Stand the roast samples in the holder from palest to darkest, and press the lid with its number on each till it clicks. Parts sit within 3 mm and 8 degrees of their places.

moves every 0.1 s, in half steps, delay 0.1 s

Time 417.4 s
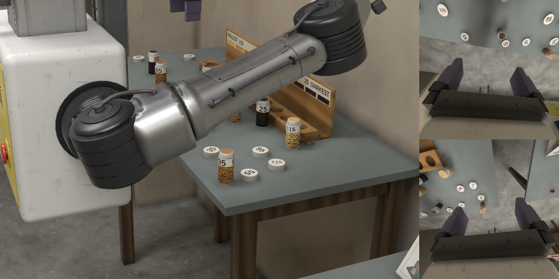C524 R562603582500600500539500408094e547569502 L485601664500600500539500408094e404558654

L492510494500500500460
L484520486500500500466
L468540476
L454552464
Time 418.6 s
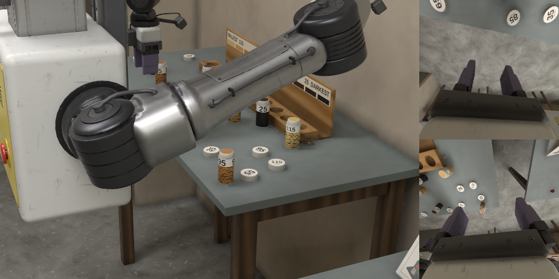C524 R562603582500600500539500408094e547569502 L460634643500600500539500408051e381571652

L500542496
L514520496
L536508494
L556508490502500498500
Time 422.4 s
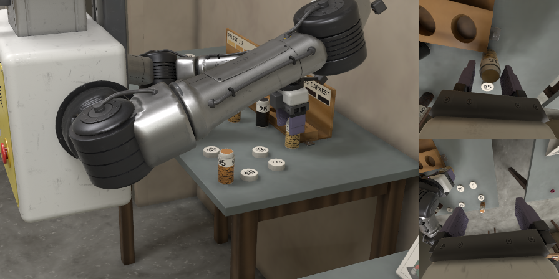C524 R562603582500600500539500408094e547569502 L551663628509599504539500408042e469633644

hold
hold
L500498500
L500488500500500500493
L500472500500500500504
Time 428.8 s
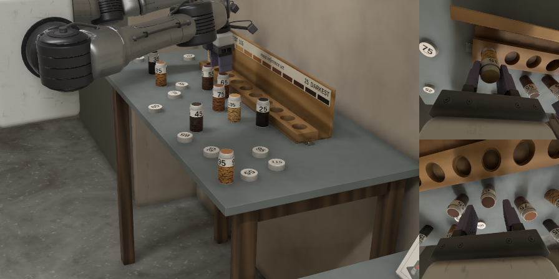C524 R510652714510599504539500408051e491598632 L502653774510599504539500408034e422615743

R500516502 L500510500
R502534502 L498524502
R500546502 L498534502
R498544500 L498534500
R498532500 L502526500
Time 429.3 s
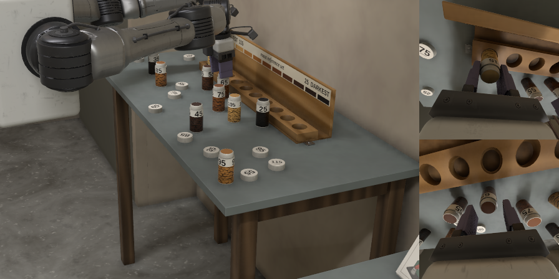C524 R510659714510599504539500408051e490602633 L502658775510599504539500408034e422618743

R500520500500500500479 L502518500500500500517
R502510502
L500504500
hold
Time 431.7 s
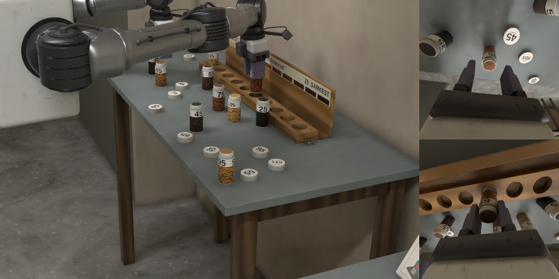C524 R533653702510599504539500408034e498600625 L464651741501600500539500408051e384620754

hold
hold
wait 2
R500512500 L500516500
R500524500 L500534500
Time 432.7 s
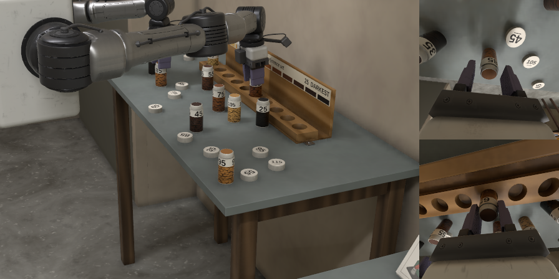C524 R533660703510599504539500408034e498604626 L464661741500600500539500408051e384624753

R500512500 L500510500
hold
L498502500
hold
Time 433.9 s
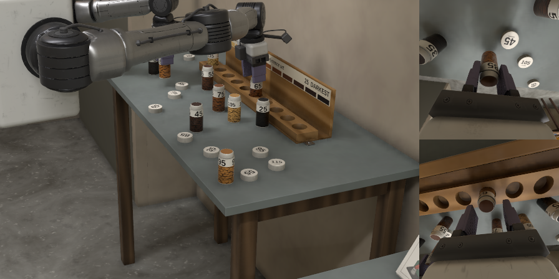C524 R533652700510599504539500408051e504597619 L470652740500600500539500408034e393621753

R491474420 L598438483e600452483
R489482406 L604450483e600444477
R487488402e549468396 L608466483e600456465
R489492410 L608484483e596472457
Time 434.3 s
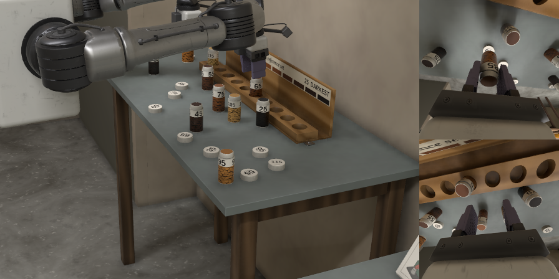C524 R531647683510599504539500408051e516590598 L490640737499600500539500408034e414611748

R489496426 L606504483
R492498446 L602518483
R494500468 L592532485
R498500484 L576544489
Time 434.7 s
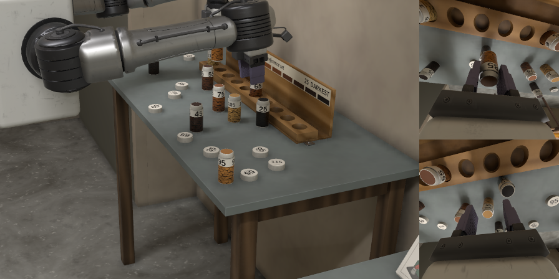C524 R529646669510599504539500408051e520587586 L512641733499600500539500408034e434609736

L554550492
L534550496
L516542500
L504528500
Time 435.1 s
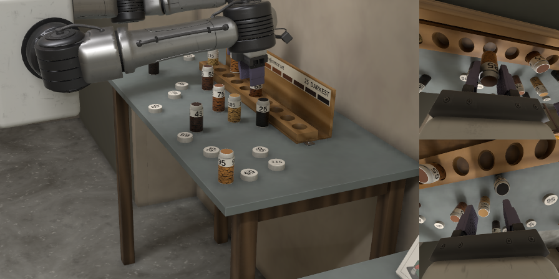C524 R529645668510599504539500408051e520587586 L522650732499600500539500408034e441612729

L500514500
hold
hold
hold
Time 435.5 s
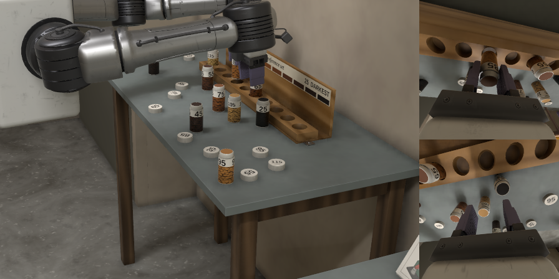C524 R529646668510599504539500408051e520587586 L522653732500600500539500408034e441613729

hold
R508506492498500504500 L500512500
R520512486496500508500 L498524500
R532520476496500512500 L498534500
R536524472496500512500 L500534500500500498500
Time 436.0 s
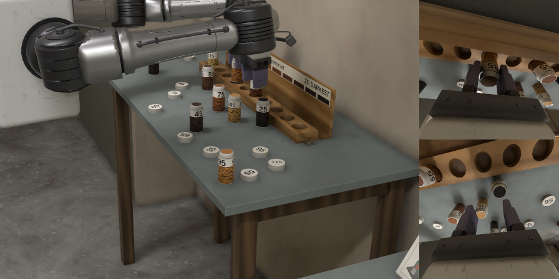C524 R532648666505600502539500408051e521590584 L522657732500600500539500408034e441615729

R528524478496500510500 L500528500
R516520488 L500518500500500500517
R506512496498500502500
R502504500 L500504500
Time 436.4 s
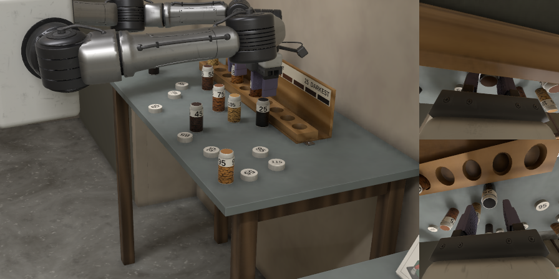C524 R537652662500600500539500408051e522593583 L522661732500600500539500408034e441617729

hold
L500502500
hold
L500498500
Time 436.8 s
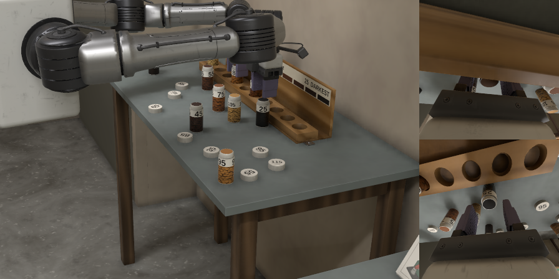C524 R537652663500600500539500408051e522593584 L522662732500600500539500408051e441617728

L500486500
L498472500
R500500500 L492458500
L482450502e482476522
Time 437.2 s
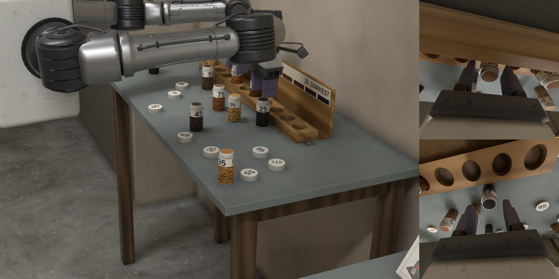C524 R537652663500600500539500408051e522593584 L522657732500600500539500408051e440615730

L464456504e464480536
L446468504
L428486503
L424496503
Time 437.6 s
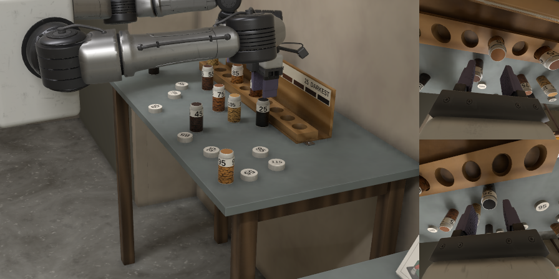C524 R537652663500600500539500408051e522593584 L511650732500600500539500408051e430613738

L434506503
L450510504
L470512502
L484512502
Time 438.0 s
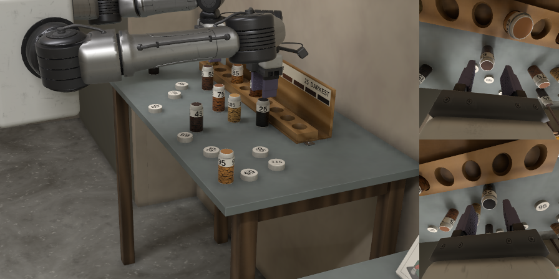C524 R537652663500600500539500408051e522593584 L500651733500600500539500408051e420616744

hold
L500502500
hold
hold
hold
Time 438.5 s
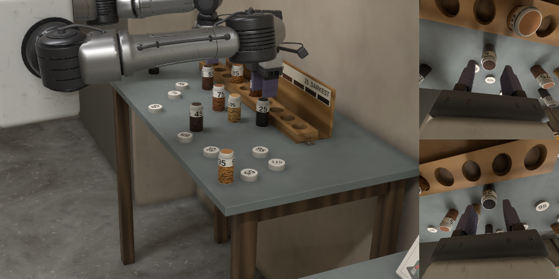C524 R537652663500600500539500408051e522593584 L500652733500600500539500408051e420616744

R500516500 L500516500
R500534500 L500532498
R498546500 L498546498
R498544500 L500546498
R500532500 L500534500
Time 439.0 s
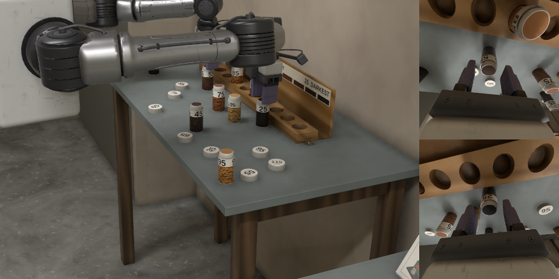C524 R536659663500600500539500408051e522597584 L500659733500600500539500408051e419620744

R502520500502500500479 L500518500500500500479
R502508500 L500508502
R502504500
hold
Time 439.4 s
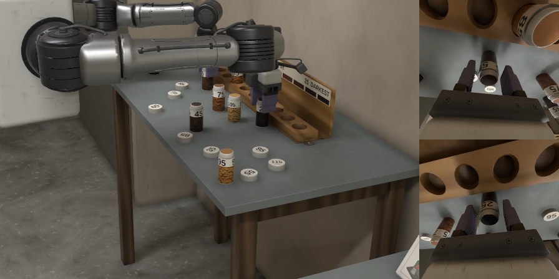C524 R537663663500600500539500408051e522599584 L500663733500600500539500408050e419621743

L500500500
hold
R500498500 L500498500500500500493
R500488500500500500493 L502488498
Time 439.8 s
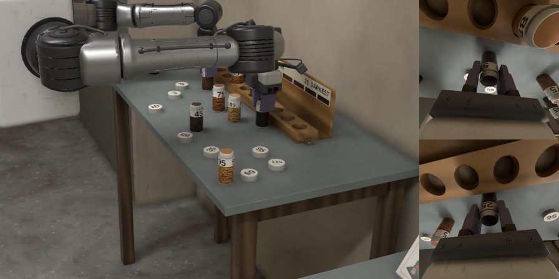C524 R537663663500600500539500408034e522599584 L500663733500600500539500408034e419621743

R500474500 L506474494
R502458498 L516462484
R508450494 L526454472
R526454480 L540450454e544472478
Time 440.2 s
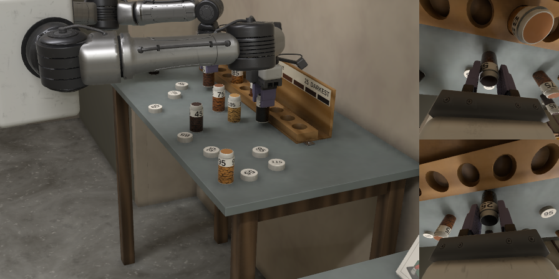C524 R537657662500600501539500408034e522595583 L502657731500600500539500408034e422619742

R546466464 L552446442
R568484447 L563448431
R583496435 L567450427
R579504439 L569452425
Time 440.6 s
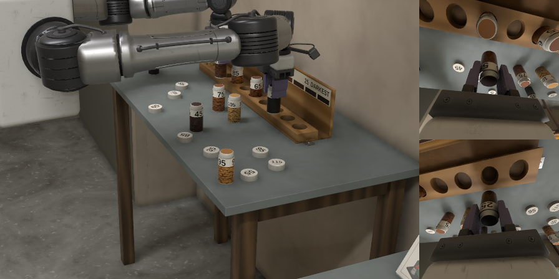C524 R548651654500600500539500408034e523593576 L513646719500600500539500408034e436612734

R560508453 L569458425
R536512472 L569470427
R518512484 L567484427
R506506496 L563500429
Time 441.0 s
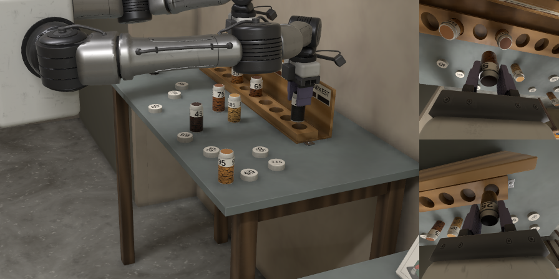C524 R559653646500600500539500408034e524595573 L527639703499600500539500408034e451607719

L559514434
L548532448e537496434
Re500494502 L536544460
L520550478
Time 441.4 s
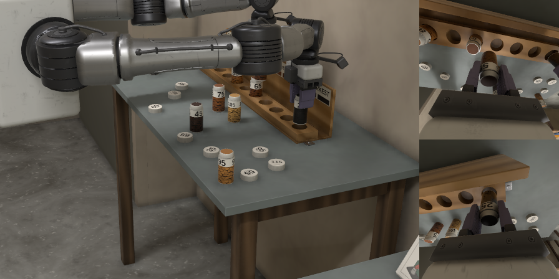C524 R559653645500600500539500408034e524595573 L539643691499600500539500408034e460606705

L510550490
L502542498
L500526500
L500512500
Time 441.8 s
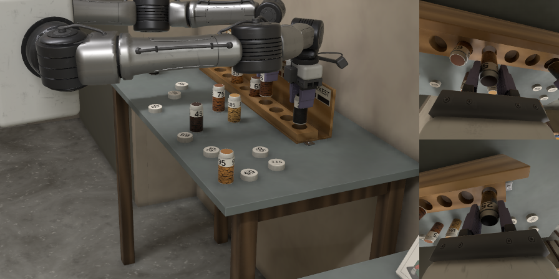C524 R559653645500600500539500408034e524595573 L541652689500600500539500408034e460611702

hold
L500500500
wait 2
R500512500 L500510500
R500524498 L500522500
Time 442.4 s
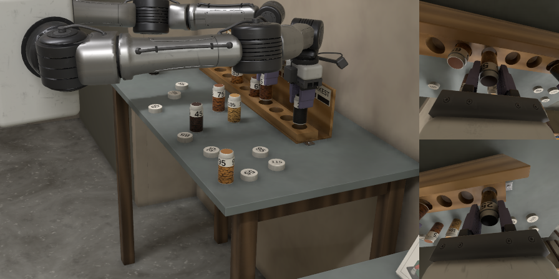C524 R559653645500600500539500408034e524595573 L541653689500600500539500408034e460611702

R500534498 L500534500
R500534500 L500534500
R500528502 L500528500
R500518500498500500517 L500518500502500500517
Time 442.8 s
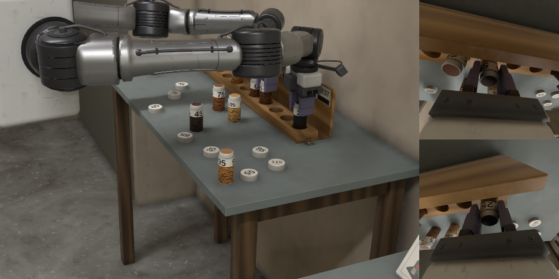C524 R559660645500600500539500408034e524599573 L541660689500600500539500408034e460615701

hold
R502504500 L502504500
hold
hold
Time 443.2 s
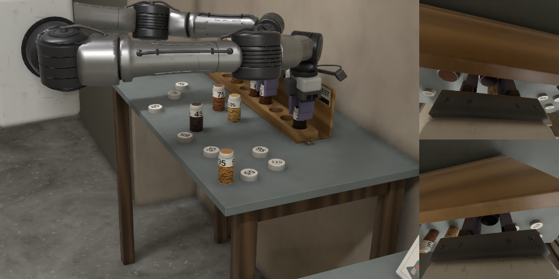C524 R559662645500600499539500408044e524599574 L541662689500600501539501408044e460615701

hold
R500496500 L500496500
R500486500 L500486500
R498474498 L498474498
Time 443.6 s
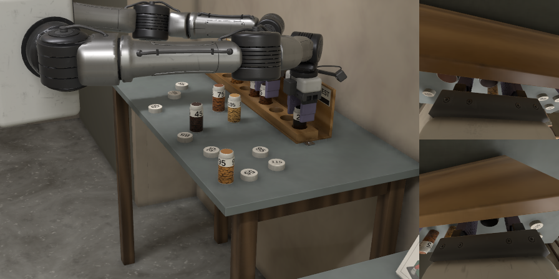C524 R559661645500600499539500408051e524599574 L541661689500600501539501408051e460615701

R490456492 L492456494
R478446482 L482446486
R456448468 L462454470
R440460455 L442474454e474508548
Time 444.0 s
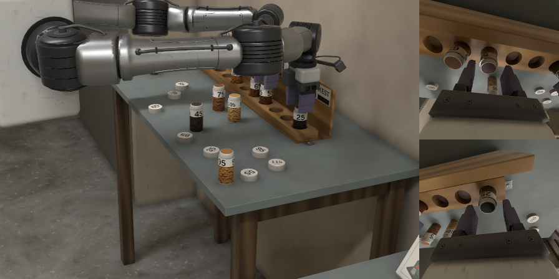C524 R556652643500600500539500408051e524593567 L538652687500600501539501408051e458612706

R434472451e499472430 L426490441498500500500e470516550
R442480458e497476440 L421500437
R464486474 L430506445
R482494488 L446510458
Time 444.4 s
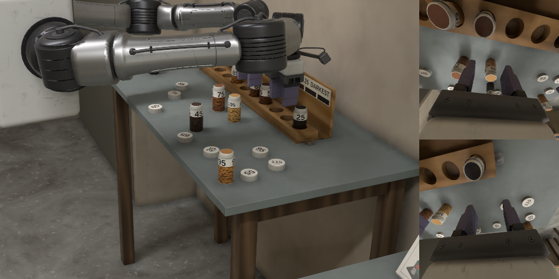C524 R544646634500600500539500408051e524588555 L524650675501600500539500408051e452616714

R494496496 L468512476
L486510488
L496508494
hold
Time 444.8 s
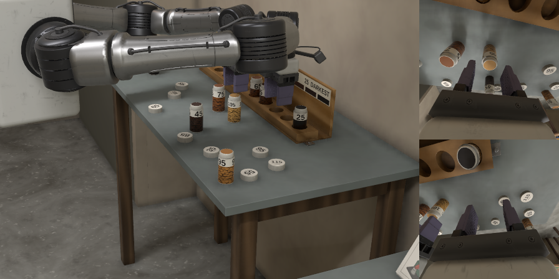C524 R543646633500600500539500408051e524588554 L518652670500600500539500408051e451619715

hold
hold
hold
L500516500
L498534498
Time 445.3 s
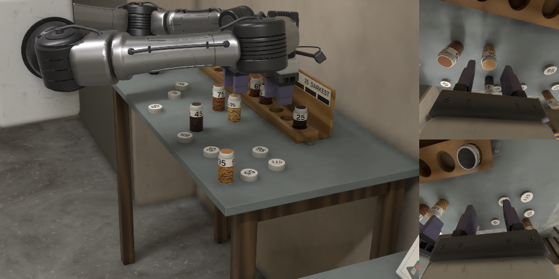C524 R543646633500600500539500408051e524588554 L518652670500600500539500408051e451619715

L498546498
L500544500
L500532500
L500518500500500500479
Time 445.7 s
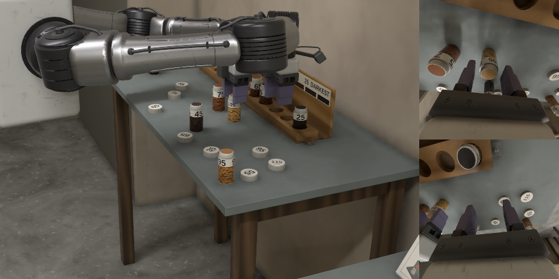C524 R543646633500600499539500408051e524588554 L518661670500600500539500408051e450624715

L500508502
L500506502
L500502500
hold
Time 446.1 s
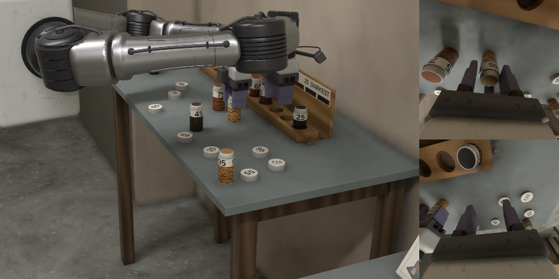C524 R543646633500600500539500408051e524588554 L518663670500600500539500408035e450625715

L500500500500500500492
R498500502 L500498500
R492502504 L500486500
R482504508 L500472500500500500504
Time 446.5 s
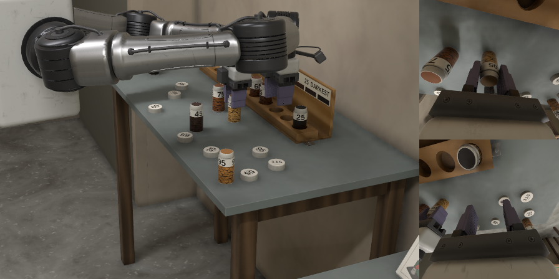C524 R543646633500600500539500408051e524588555 L518663670500600500539500408034e450624715

R466506514 L500452502
R448506522502500500500 L500436508
R430508529 L500424524e502450518
R418508535 L498424544e494434532
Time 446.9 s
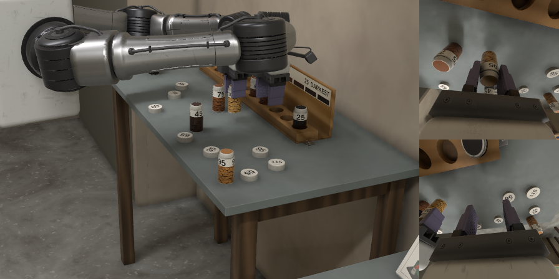C524 R534647636500600500539500408051e524588557 L518652671500600500539500408034e451618716

R410510537 L493430570e482436544
R408510537 L491442590
R408510537 L491458602
R410508537 L491472610
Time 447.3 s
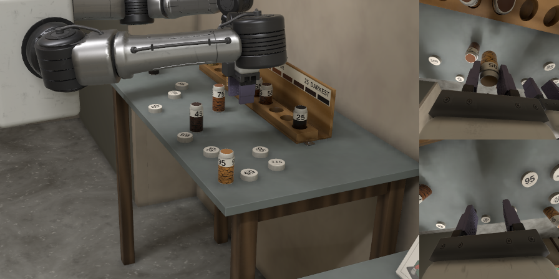C524 R516649644500600500539500408051e524588565 L516638686500600500539500408034e445608726

R414508535e496494552 L491484614
R422510531 L491494614
R436508525 L491502612
R452508520 L491508612
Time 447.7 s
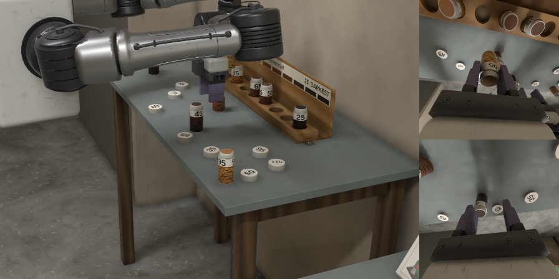C524 R498651650500600500539500408051e523588575 L514636709500600500539500408034e437606734

R472506512 L493514614
R488506506 L493520614e474494522
R496502502 L491526612
L491530612
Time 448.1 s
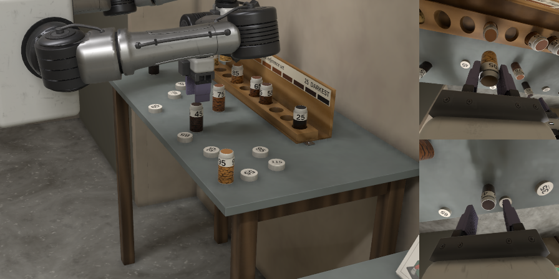C524 R493652653500600500539500408051e522588578 L512639733500600500539500408034e431606738

L491538606
L493542598
L493542580
L496540558
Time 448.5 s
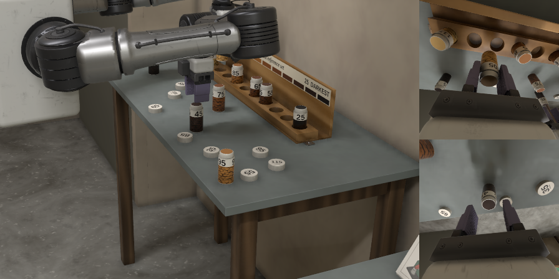C524 R493652653500600500539500408051e522588578 L510647754500600499539500408034e431608739

L500532534
L500524516
hold
L500504502
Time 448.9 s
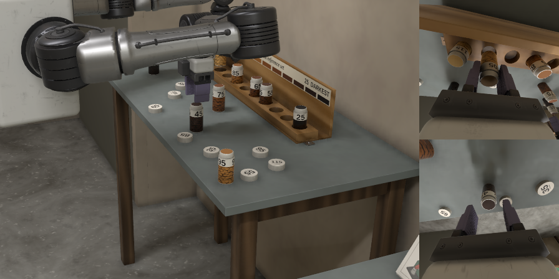C524 R493652653500600500539500408051e522588578 L510653761500600500539500408034e431610738

hold
hold
hold
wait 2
R498516500 L500510498
